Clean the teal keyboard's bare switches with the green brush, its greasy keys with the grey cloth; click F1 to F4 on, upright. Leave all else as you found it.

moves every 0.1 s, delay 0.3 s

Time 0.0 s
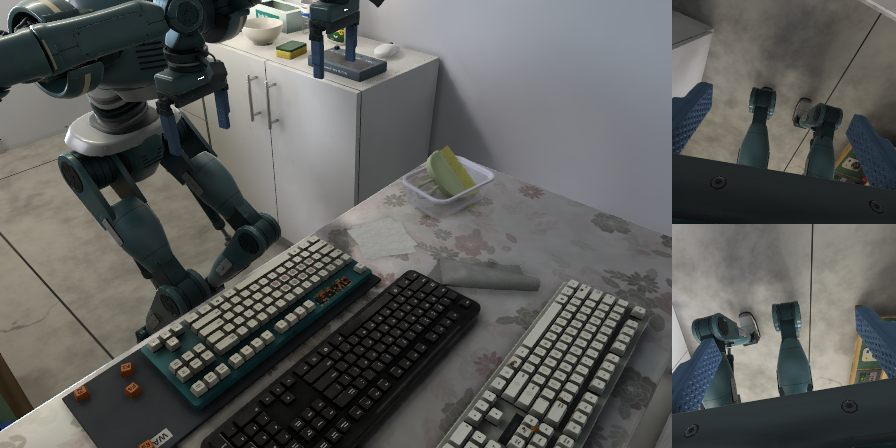C536 R441606453500600501447500415110e379560411 L501591505500600500448500415110e499548579

hold
B503499498
B512497492
B525493484
B537489477
B547486470
B555484465
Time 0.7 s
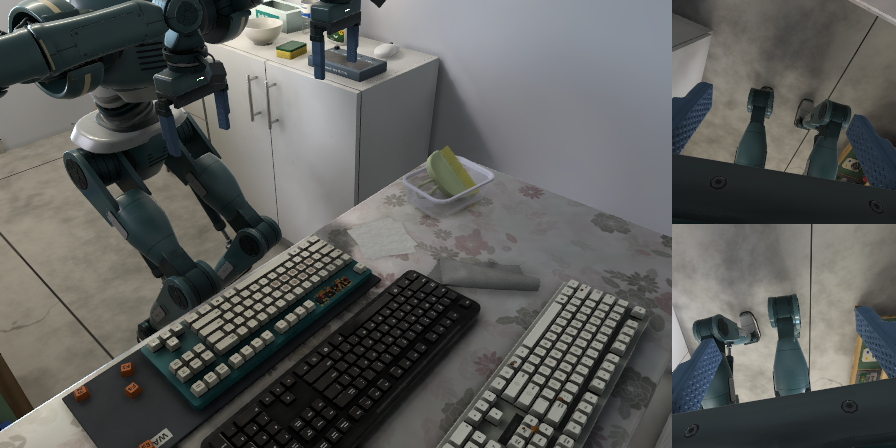C536 R441606450500600500446500416110e379560410 L502590501500600500446500416110e500548576

B561482461
B563481460
B563481459
B561481461
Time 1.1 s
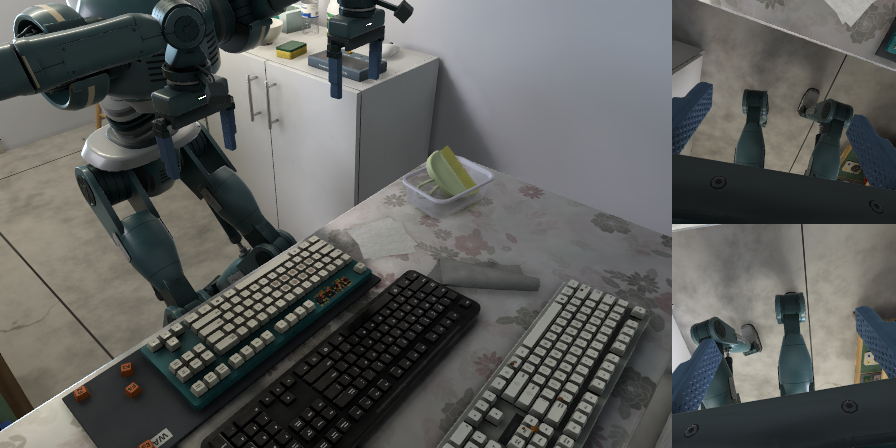C536 R448606426500600500437500422110e381560392 L513591470500600500438500422110e520548544

B556483464
B549485469
B539489475
B528492482
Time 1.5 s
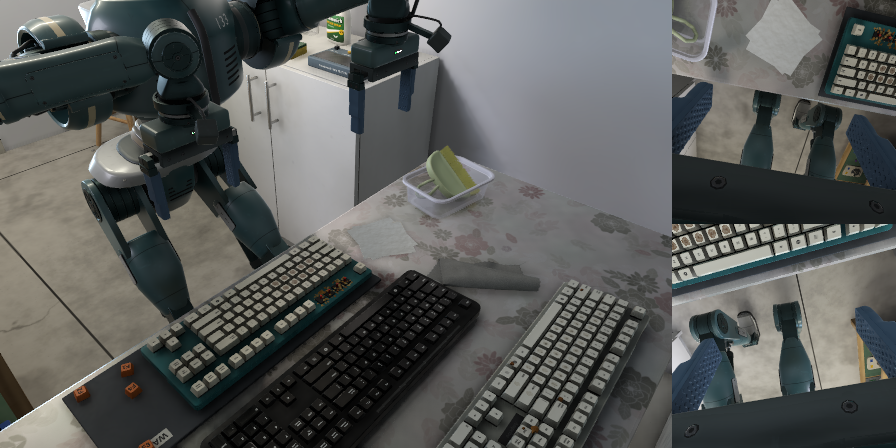C536 R451606398500600501429500430110e382560372 L522591435500600500429500429110e537548508

B515496489
hold
hold
hold
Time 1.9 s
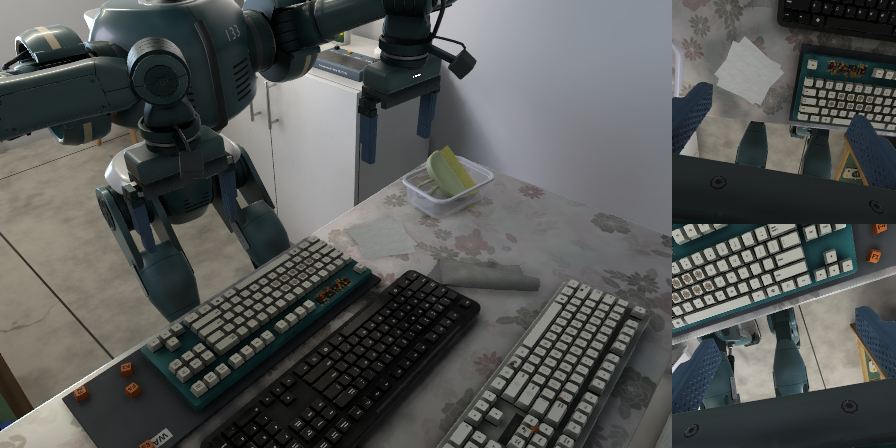C536 R452606385500600501425500434110e381560363 L524591417500600500425500433110e543548489

hold
hold
hold
R496500497 L502503504502505500500
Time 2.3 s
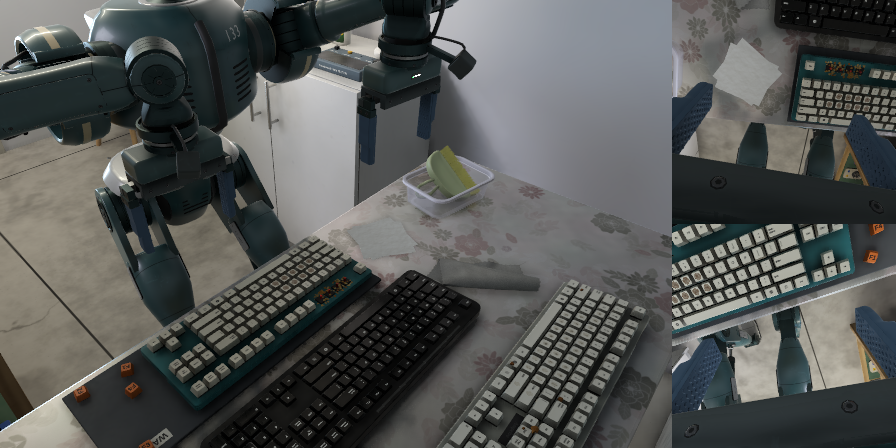C536 R452606385500600501425500434110e381560363 L524591418500600500425500433110e543548489

R491500492 L504508509504511499460
R482500484 L508515518507522499460
R474500477 L512521526510532499460
R466500470 L515527534514541500460e508513511
R462500465 L517531538517546501460e506505513
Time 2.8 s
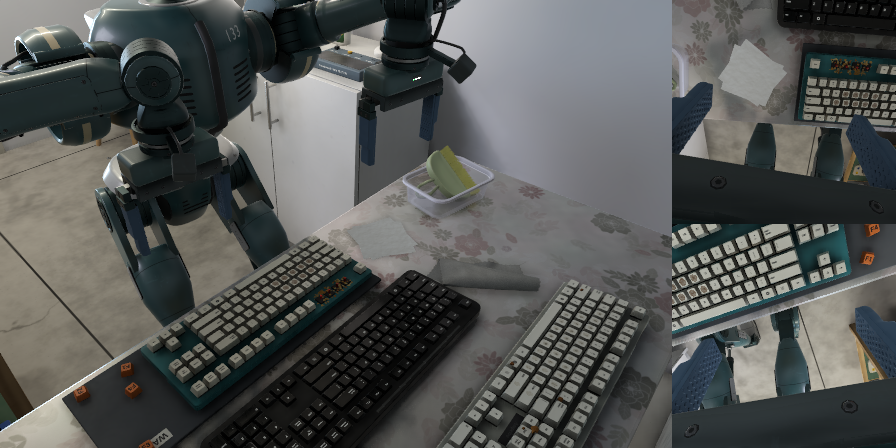C536 R449606383500600501425500434110e376562364 L525593420501600504419503442104e545550490

R463500467 L518532540519548503460e503498513
R469500472 L519531540520548506500e502496512
R479500481 L519531540521547509500e502499510
R487500488 L519531539522546511500e504505509
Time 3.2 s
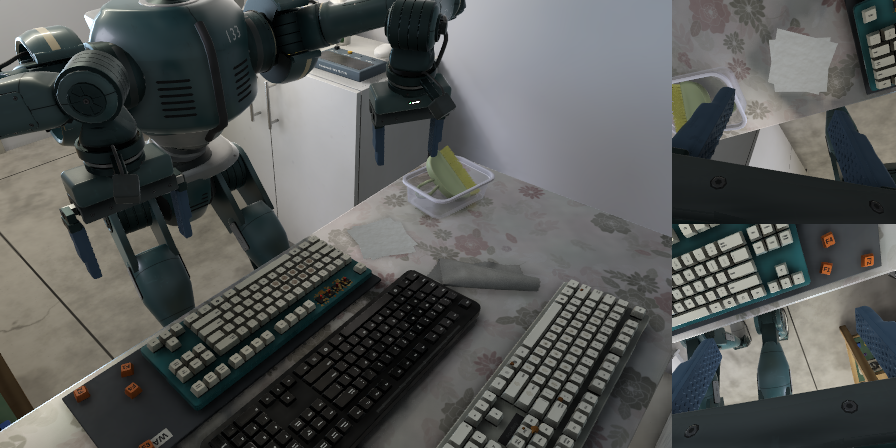C536 R435606370500600501425501434110e360566368 L531605435508597522400508500068e547553495

R494500495 L519531539522544513500e504509506
L518531538522540514500e503506506
L516529534518532512500e503507506
R500500500 L514528529514523509500
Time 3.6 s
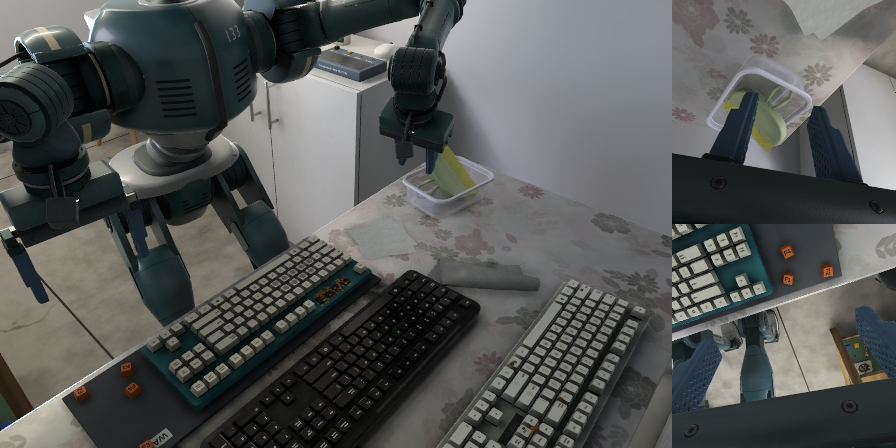C536 R427606363500600501425501434110e354568370 L538616450516590540417490555041e548553499

L510525523508513506500
L508522517503506503500
L505515510
L503509506
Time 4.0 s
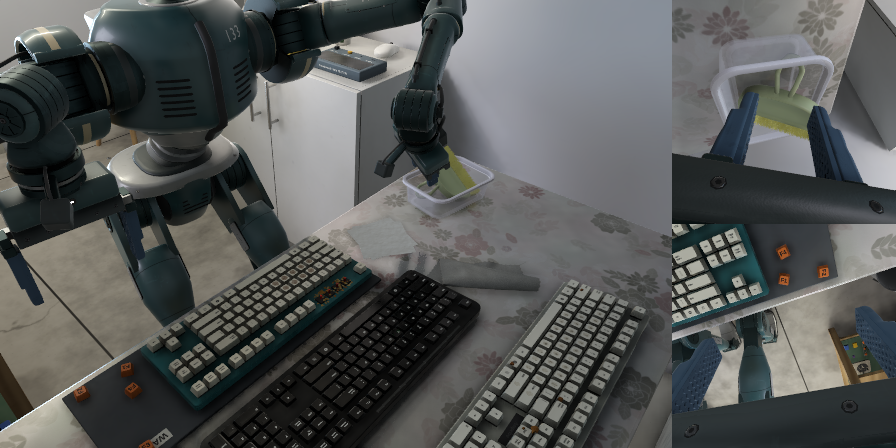C536 R427606363500600501425500434110e354568370 L545629464523581554455460580041e550557502

hold
L500501501
hold
hold
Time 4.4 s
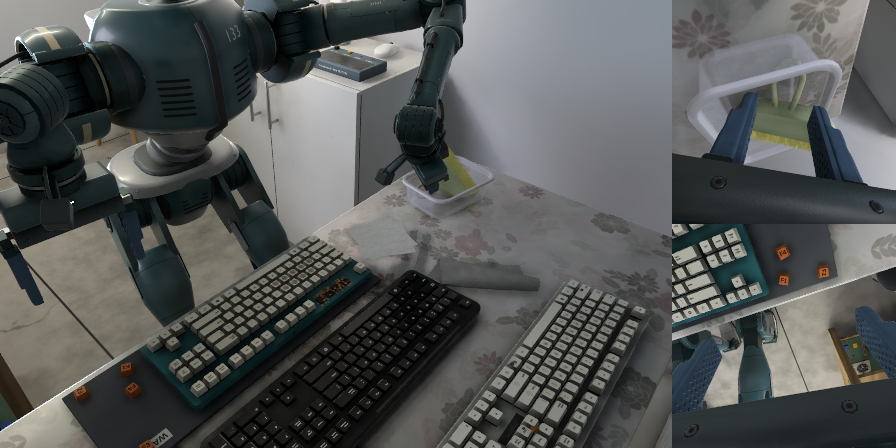C536 R427606363500600501425500434110e354568370 L547636469524580555460457581041e551561505

L501502501
L501505503
L502509507501499499500
L502512510
L503513511
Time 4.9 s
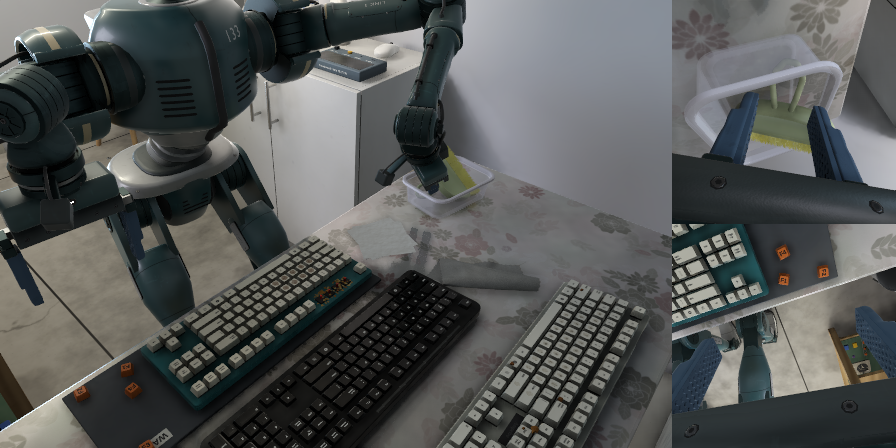C536 R427606363500600501425500434110e354568370 L547636470524580555460457581041e551561506

L504514510
L504513509
L504512508
L502509506
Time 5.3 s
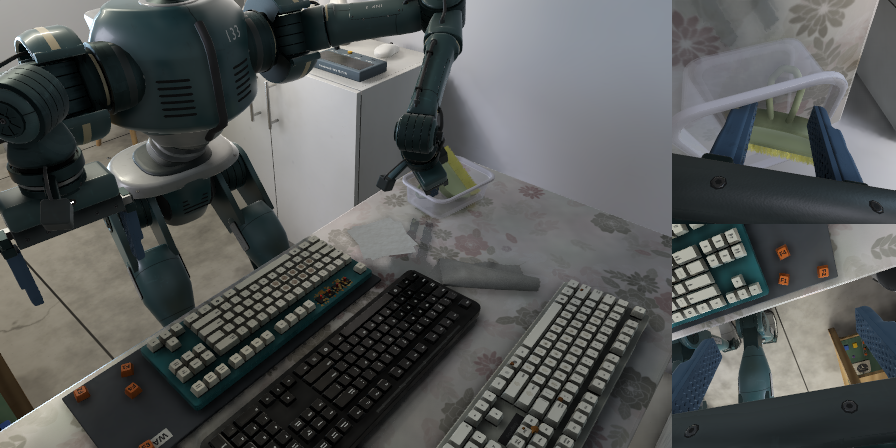C536 R427606363500600501425500434110e354568370 L548641473524580556459457580041e552563507

L501506504500500500460
hold
hold
hold
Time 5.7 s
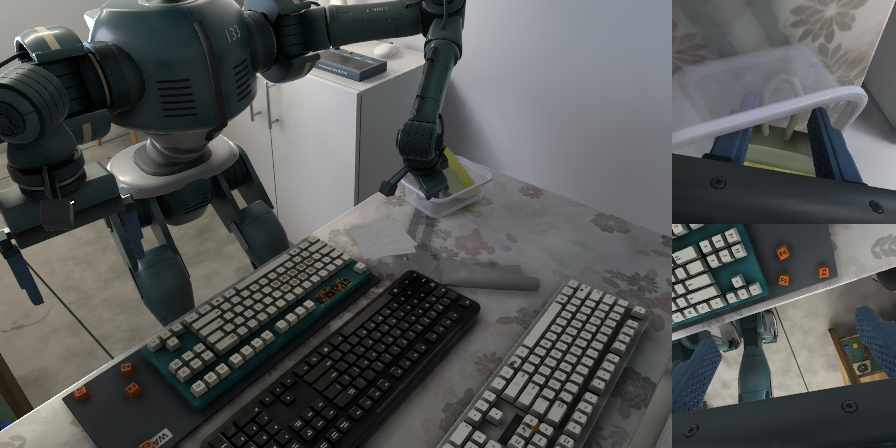C536 R427606363500600501425500434110e354568370 L550646477524580556459456580040e552566510

L500499500
L500495500e499494500
L500488500
L500477499
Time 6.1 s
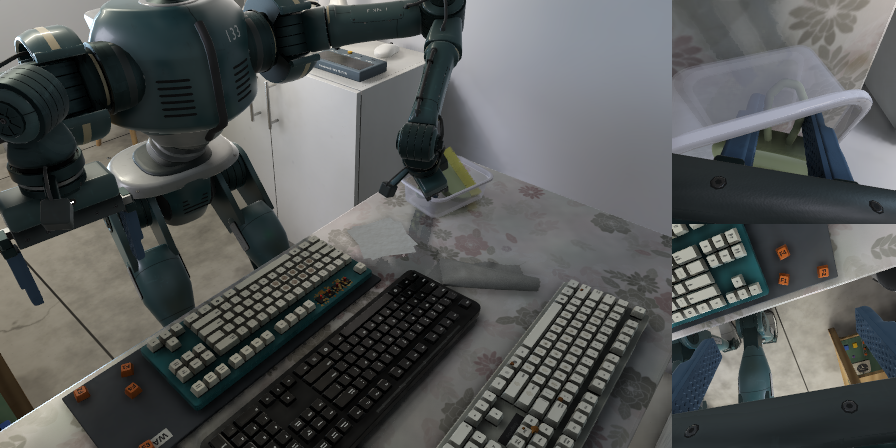C536 R427606363500600501425500434110e354568370 L550646477524580556459456580032e552566510

L500467499
L499459497499499498500
L496457493496497495500
L490460483491492489500e495479499
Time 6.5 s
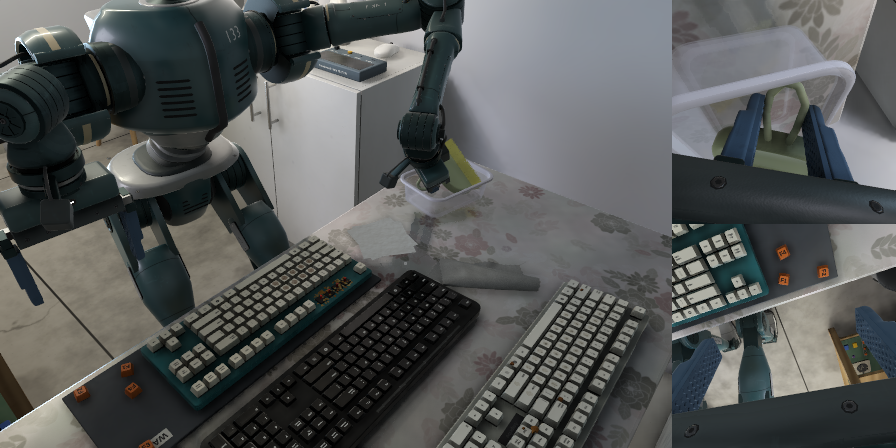C536 R427606363500600501425500434110e354568370 L550637477524580555459457580032e552561512

L484465473485487483500e493477488
L477472461478481478500e492477478
L473478453472477474500e490479468
L471482449468476475500e487480463
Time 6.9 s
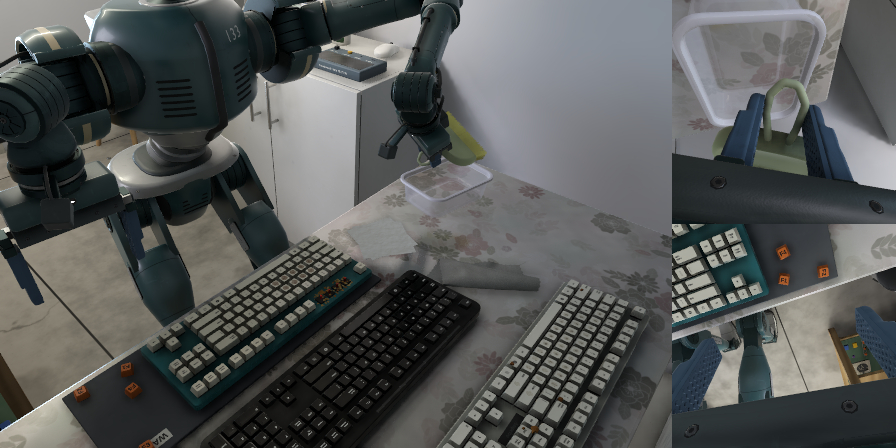C536 R427606363500600501425500434110e354568370 L546621470531582548445474580032e550553512

L470485449465476477500
L470488449463475480500
L469492448461475482500
L469497447458476485500
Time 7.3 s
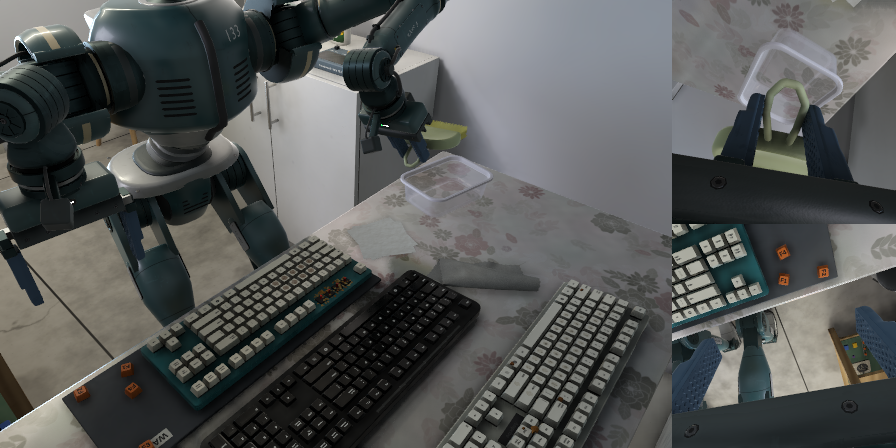C536 R427606363500600501425500434110e354568370 L534612450549584524422530556032e544545498

L469500447457477488500e475496456
L468504448455478492500e474501457
L468507448454479495500e473508456
L468511448453481499500e473516457
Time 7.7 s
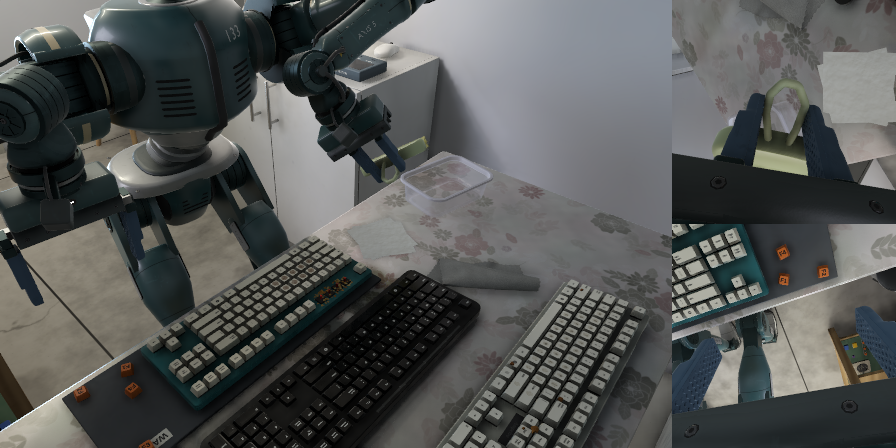C536 R427606363500600501425500434110e354568370 L522610428565576497424565499032e535542479

L468513449454484501500
L471514454458487503500
L476512462464490503500
L484509474474493503500
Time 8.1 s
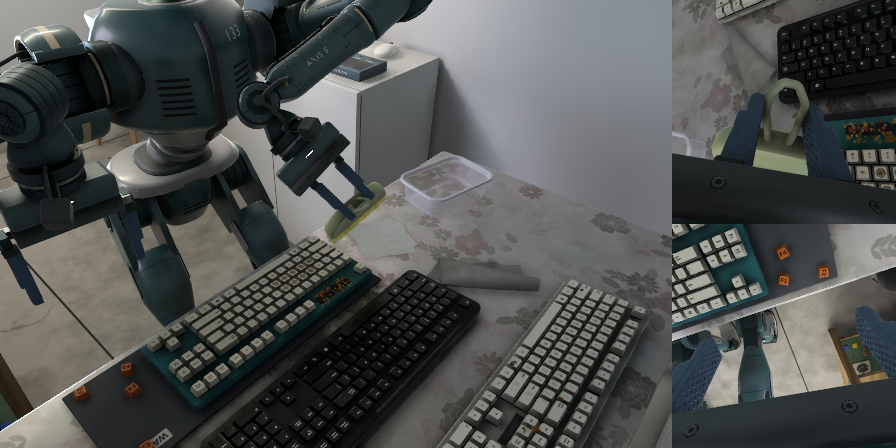C536 R427606363500600501425500434110e354568370 L508614406573561469435547440032e524547461

L491505484484496502500
L497502492492498501500
hold
hold
